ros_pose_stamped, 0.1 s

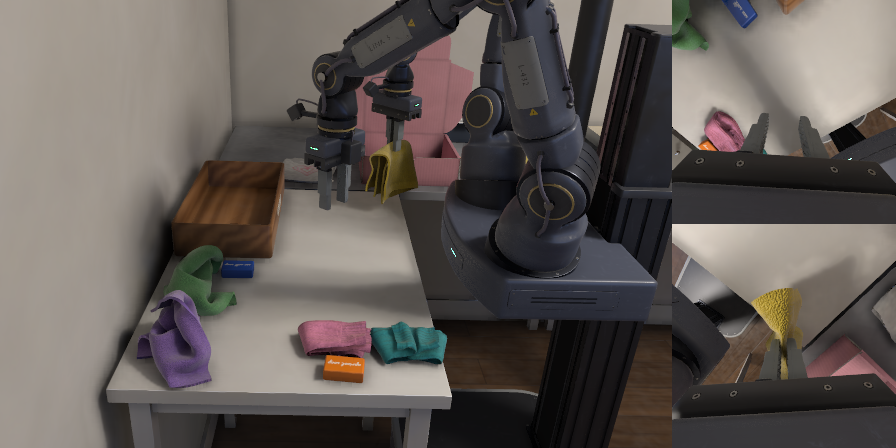R 266 -284 928, -1 0 -100, 71 -70 0, 7. L 413 88 943, 0 0 -100, -65 -76 0, 38. Base. Camera 440 1113 1371, -3 -91 -42, -100 2 3
right_pose: {position: {x: 0.2665, y: -0.2836, z: 0.9278}, orientation: {x: 0.922, y: 0.386, z: -0.004, w: 0.001}}
right_gripper: {position: 0.0075}
left_pose: {position: {x: 0.4131, y: 0.0884, z: 0.9429}, orientation: {x: -0.939, y: 0.345, z: 0.000, w: 0.002}}
left_gripper: {position: 0.0379}
base: {forward: 0.0000, left: 0.0000, turn_left: 0.000}

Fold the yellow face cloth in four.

right_pose: {position: {x: 0.2636, y: -0.2857, z: 0.9292}, orientation: {x: 0.953, y: 0.304, z: -0.004, w: 0.000}}
right_gripper: {position: 0.0051}
left_pose: {position: {x: 0.4131, y: 0.0883, z: 0.9429}, orientation: {x: -0.939, y: 0.345, z: 0.000, w: 0.002}}
